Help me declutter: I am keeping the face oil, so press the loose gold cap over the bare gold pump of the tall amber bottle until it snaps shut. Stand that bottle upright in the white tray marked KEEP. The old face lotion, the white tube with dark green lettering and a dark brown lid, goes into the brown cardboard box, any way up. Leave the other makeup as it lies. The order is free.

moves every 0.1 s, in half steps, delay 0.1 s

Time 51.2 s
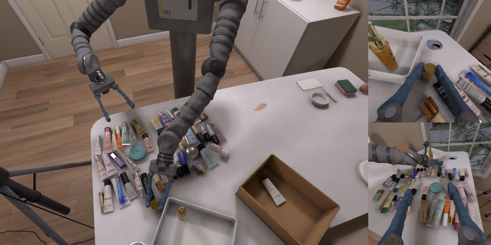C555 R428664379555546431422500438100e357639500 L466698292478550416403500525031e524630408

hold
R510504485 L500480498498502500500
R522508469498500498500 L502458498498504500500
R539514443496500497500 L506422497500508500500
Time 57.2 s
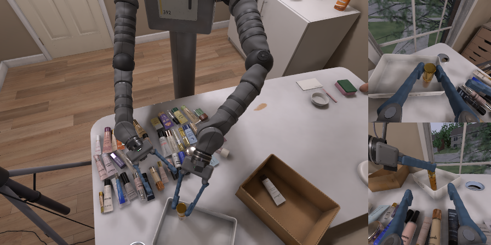C555 R475681310564521426424500435100e424646438 L492674284462550422410501544031e564616398

L500504500
hold
hold
L500502500
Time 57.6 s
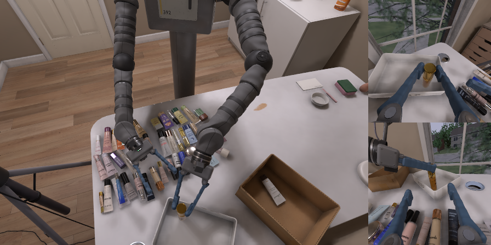C555 R475681310564521426424500435100e424646438 L492674284462550422410501544031e564617399

L500504500
L500508500
L500508500
L500508500
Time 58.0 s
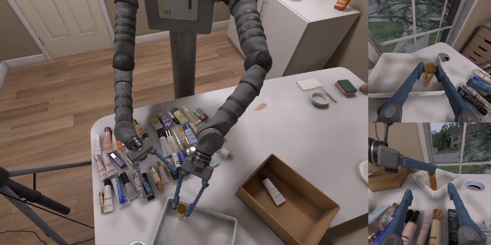C555 R475681310564521426424500435100e424646438 L492675284462550422410501544031e563617399

L500508500
L500512500
L500514500
L500516500502500500500
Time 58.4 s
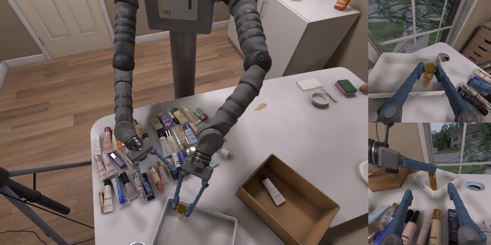C555 R475680310564521426424500435100e424646438 L492675283462549422410501544031e563618399

L500520500
L500520502
L500524502
L502526502
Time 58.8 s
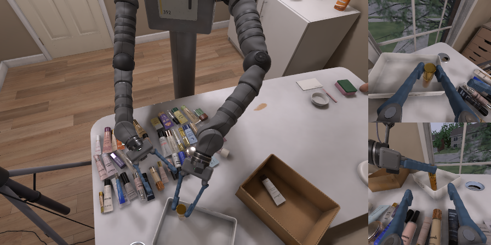C555 R475680310564521426424500435100e424646438 L491676283462549422410500544031e563618399

L500502500500500500500
L500500500502500500500
hold
hold
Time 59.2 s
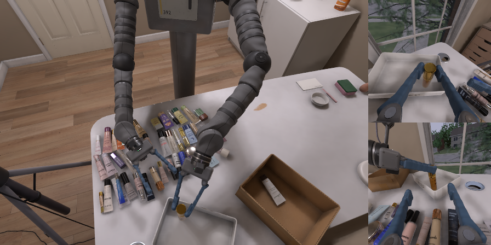C555 R475681310564521426424500435100e424646438 L491676283462549422410500544031e563618399

hold
hold
L502496502
L502494502
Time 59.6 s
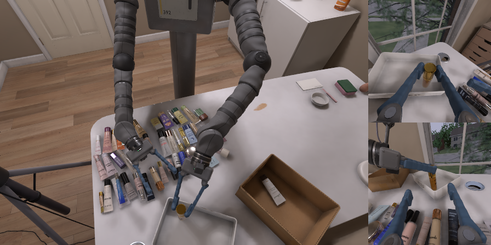C555 R475681310564521426424500435100e424646438 L491676283462550422410500544031e563617399

L502490502
L500488500
hold
hold
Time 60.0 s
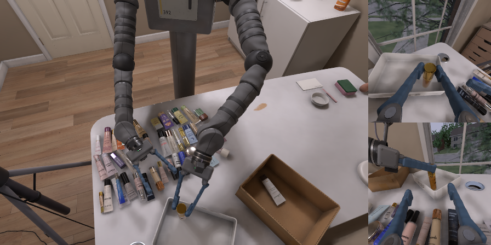C555 R475681310564521426424500435100e424646438 L492674284462550422410500544031e564617399

hold
hold
hold
L500502500
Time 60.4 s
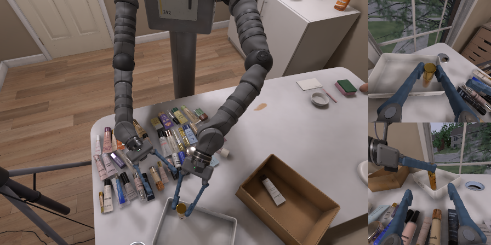C555 R475681310564521426424500435100e424646438 L492674284462550422410500544031e564616398

L500506500
L500508500
L500510500
hold
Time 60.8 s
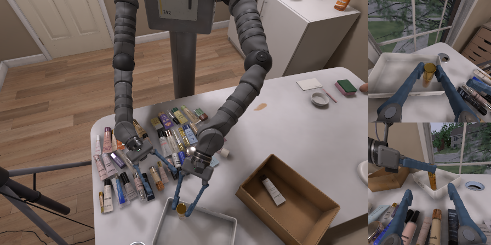C555 R475681310564521426424500435100e424646438 L492675283462550422410500544031e563617399

hold
hold
hold
L500500500500500500525
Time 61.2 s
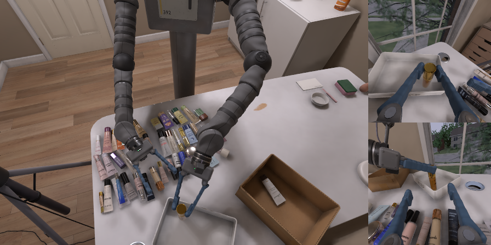C555 R475681310564521426424500435100e424646438 L492676283462550422410500544031e563617399

hold
hold
hold
hold
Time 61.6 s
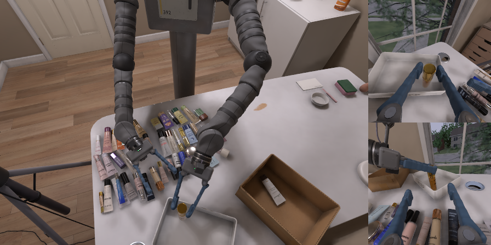C555 R475681310564521426424500435100e424646438 L492676283462550422410500544050e563617399

hold
hold
hold
R486488514 L506488513500500500503
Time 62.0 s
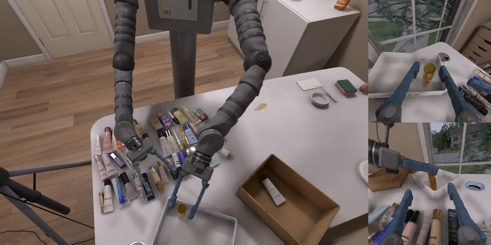C555 R475681310564521426424500435100e424646438 L492676283462550422410500544056e563617399

R470474532500500500496 L513472527500500500510
R448454557 L524446547
R438434574500500500493 L532426563500500500518
R435418582 L535410570
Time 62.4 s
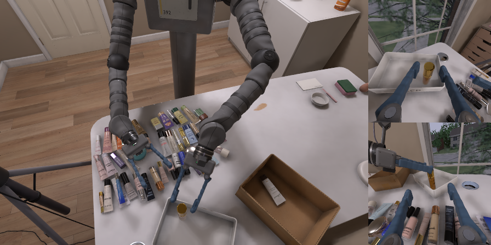C555 R469676315563521425424500435100e415650444 L494670289462550422410500544060e570617400

R441404582500498498493 L535400570500500500512
R446396573e392486555 L532394565
R451396562e411480545 L529390559502502500506
R461412547 L524392551
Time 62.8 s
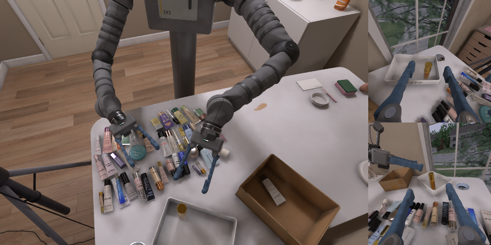C555 R458658330563521425424500435091e390650457 L500651301462549422410500544088e590608404

R474436533 L522400546
R486462518 L516422536
L513444525500500500500
L506468513
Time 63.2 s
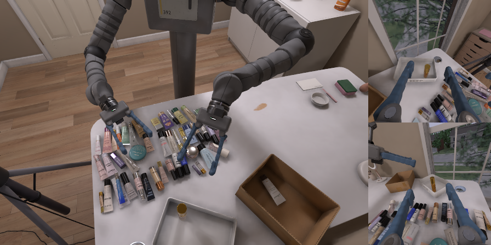C555 R455650334564521426424500435091e384647460 L504637308462550422410500544088e597601406

L503486506500500500503
hold
hold
hold
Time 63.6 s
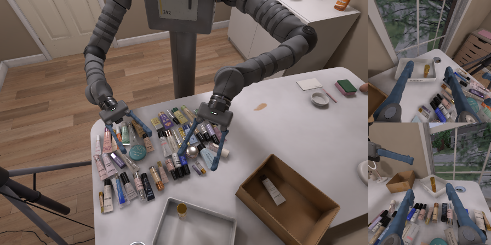C555 R455649334564521426424500435091e384647460 L504635309462550422410500544091e598600407

hold
hold
hold
hold
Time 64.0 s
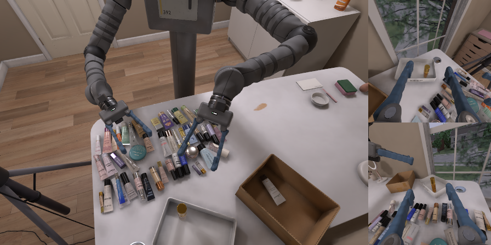C555 R455649334564521426424500435091e384647460 L504635309462550422410500544091e598600407

hold
hold
hold
hold
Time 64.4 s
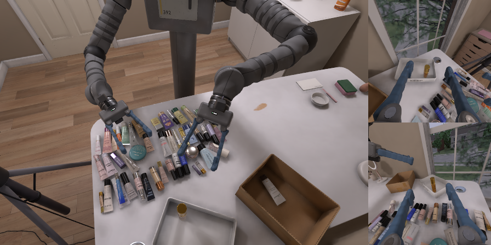C555 R455649334564521426424500435091e384647460 L504635309462550422410500544091e598600407

hold
hold
hold
hold
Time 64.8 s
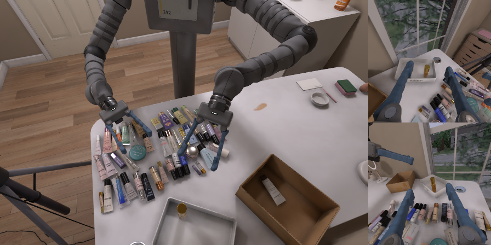C555 R455649334564521426424500435091e384647460 L504635309462550422410500544091e598600407

done
